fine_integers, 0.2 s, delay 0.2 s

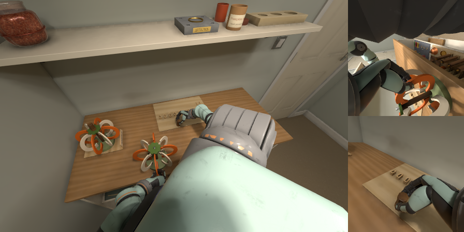R 311 -554 50, 26 43 -87, 85 -52 0, 22, tips 13 19 105, 18 54 106, 4 53 106. L 206 -192 115, 52 -52 -68, 72 69 2, 1, tips 13 -30 105, 17 -44 105, 4 -44 106. Base. Head -57 49. Camera 34 -68 750, 36 -55 -76, -84 -55 0
31127,-55392,5007,-24548,-13721,-6608,2181,1289,1907,10462,1752,5443,10573,373,5253,10580,20553,-19206,11539,9326,21525,-3837,108,1272,-3017,10451,1736,-4413,10504,390,-4357,10585,0,0,0,-9940,8551

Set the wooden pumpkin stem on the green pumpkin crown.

31094,-55431,7300,-24541,-13728,-6619,405,1390,3227,10156,1752,4623,10365,372,5118,10447,20565,-19203,11527,9321,21531,-3832,0,1424,-4434,9926,1684,-3654,10200,377,-3765,10287,0,1,-2,-9935,8549
